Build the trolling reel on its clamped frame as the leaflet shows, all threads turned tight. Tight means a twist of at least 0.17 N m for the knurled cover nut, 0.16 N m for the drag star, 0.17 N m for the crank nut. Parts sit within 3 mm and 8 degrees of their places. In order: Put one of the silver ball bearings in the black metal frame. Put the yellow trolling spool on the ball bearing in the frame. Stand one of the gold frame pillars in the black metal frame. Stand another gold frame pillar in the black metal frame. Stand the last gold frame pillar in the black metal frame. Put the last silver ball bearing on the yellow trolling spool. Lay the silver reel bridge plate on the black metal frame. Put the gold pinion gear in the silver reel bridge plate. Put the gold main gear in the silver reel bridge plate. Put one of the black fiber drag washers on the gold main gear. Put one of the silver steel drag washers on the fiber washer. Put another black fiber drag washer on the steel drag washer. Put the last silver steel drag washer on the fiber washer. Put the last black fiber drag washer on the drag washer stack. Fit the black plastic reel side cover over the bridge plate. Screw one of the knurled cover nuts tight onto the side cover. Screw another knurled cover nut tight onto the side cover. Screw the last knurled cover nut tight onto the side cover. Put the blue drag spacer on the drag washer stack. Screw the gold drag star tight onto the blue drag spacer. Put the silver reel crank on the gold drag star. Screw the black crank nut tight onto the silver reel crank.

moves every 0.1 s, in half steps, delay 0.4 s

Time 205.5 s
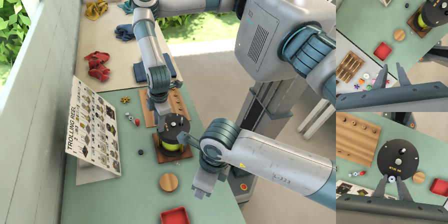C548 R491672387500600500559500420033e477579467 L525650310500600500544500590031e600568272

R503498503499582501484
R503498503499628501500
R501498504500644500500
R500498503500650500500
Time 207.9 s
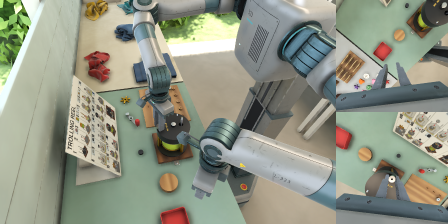C548 R492673387500600500461500592023e477585469 L525650310500600500544500590031e600568272

R500498503500586500500
hold
hold
hold
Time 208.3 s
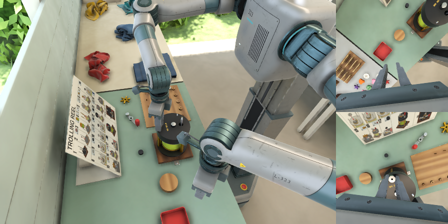C548 R492673387500600500544500590023e477587469 L525650310500600500544500590031e599568272

hold
R500498503501452501510
R500498503501404501500
R500498503501366501500
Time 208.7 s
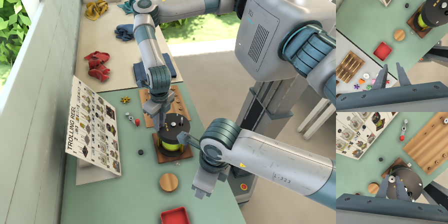C548 R492673387500600500567500575023e477587470 L525650310500600500544500590031e599568272

R503498503500354500500
R503498503500350500500
R503498503500350500500
R503498503500350500500e500484494
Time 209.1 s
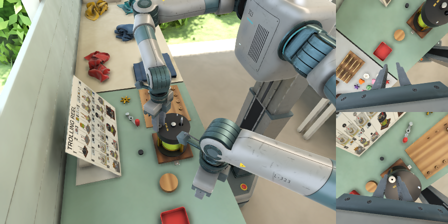C548 R491673387500600500542500591033e477586469 L525650310500600500544500590031e599568272

R503498503500348500500
R503496503500348500500
R503498503501348499500
R503498503501350499500
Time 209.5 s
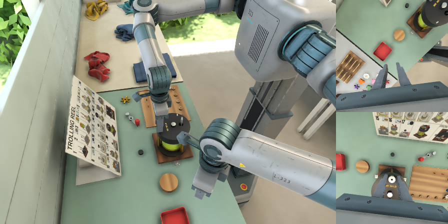C548 R491673387499600500460500592033e477584469 L525650310500600500544500590031e599568272

R500498503500350500500
R500498503500348500500
R500498503500348500500
R503498503500348500500
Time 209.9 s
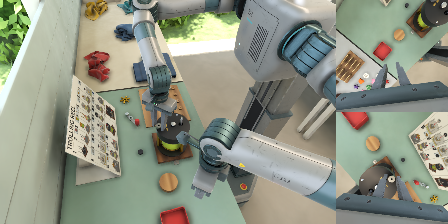C548 R492673387500600500405499530033e477582468 L525650310500600500544500590031e599568272

R503498503500350500500
R503498503500350500500e502492493
R501498501501348499500
R501498501501348499500
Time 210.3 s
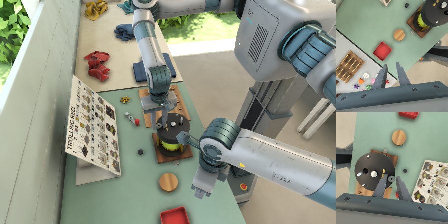C548 R491673387499600500415500448033e477581468 L525650310500600500544500590031e599568272

R503498503501348499500
R503498503500348500500
R503498503500348500500
R501498504500350500500
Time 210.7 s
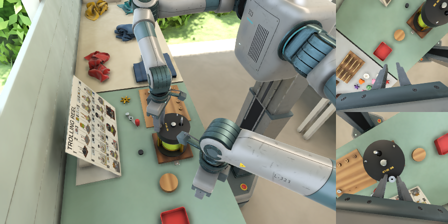C548 R491672387500600500483500401033e477580467 L525650310500600500544500590031e599568272

R500498503500350500500
R501498501500356500500e502492493
R501498501500424500500
R501498501500516500485
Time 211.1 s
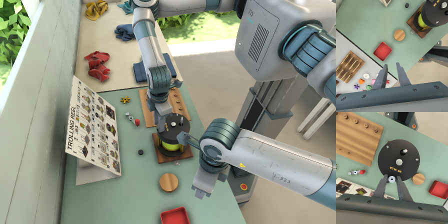C548 R492673387500600500563500422033e477579467 L525650310500600500544500590031e599568272

R503498503500594500500
R503498503499634501500
R501498504499648501500
R501498504499650501500
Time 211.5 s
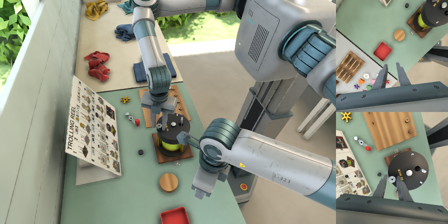C548 R491673387500600500597500476033e477578467 L525650310500600500544500590031e599568272

R503498503500652500500e501506496
R503498503500652500500
R503498503500652500500
R503498503500650500500
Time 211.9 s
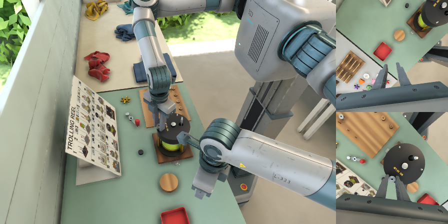C548 R492673387500600500558500419024e477579467 L525650310500600500544500590031e599568272

R503498503500650500500
R503498503499652501500
R503498503499652501500e500504500
R501498501499652501500
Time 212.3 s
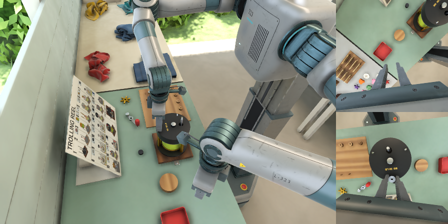C548 R492673387500600500477500403024e477580467 L525650310500600500544500590031e599568272

R501498501499652501500
R501498501499652501500
R501498501499652501500
R501498501499650501500
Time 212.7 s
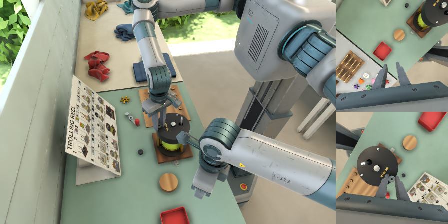C548 R492673387500600501412500453024e477581468 L525650310500600500544500590031e599568272

R501498501499650501500
R500498503499652501500e500508503
R500498503499652501500
R500498503499652501500
